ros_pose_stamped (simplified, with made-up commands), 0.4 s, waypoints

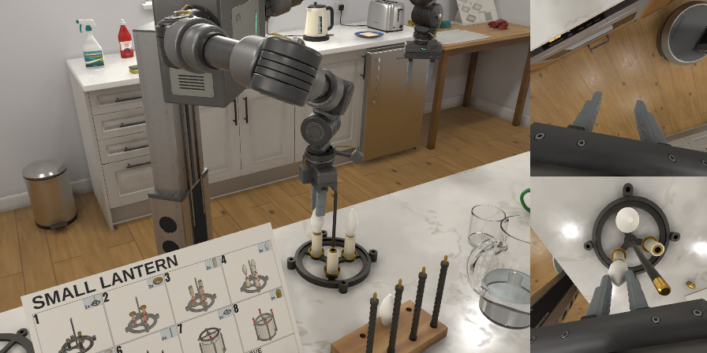R 394 -280 144, 0 0 -100, 52 -86 0, 22. L 589 402 272, 0 0 -100, -99 -13 0, 50. Base. Camera 582 -1282 759, -27 84 -46, 96 29 -2
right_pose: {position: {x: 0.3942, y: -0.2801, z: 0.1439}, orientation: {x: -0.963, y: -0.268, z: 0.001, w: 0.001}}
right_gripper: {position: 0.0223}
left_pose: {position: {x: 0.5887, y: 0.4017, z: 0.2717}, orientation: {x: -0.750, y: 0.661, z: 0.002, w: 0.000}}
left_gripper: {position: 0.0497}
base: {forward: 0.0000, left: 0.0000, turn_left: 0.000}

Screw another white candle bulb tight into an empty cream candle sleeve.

right_pose: {position: {x: 0.3953, y: -0.2800, z: 0.1437}, orientation: {x: -0.985, y: 0.171, z: 0.000, w: -0.002}}
right_gripper: {position: 0.0163}
left_pose: {position: {x: 0.5889, y: 0.4022, z: 0.2711}, orientation: {x: -0.750, y: 0.661, z: 0.002, w: 0.000}}
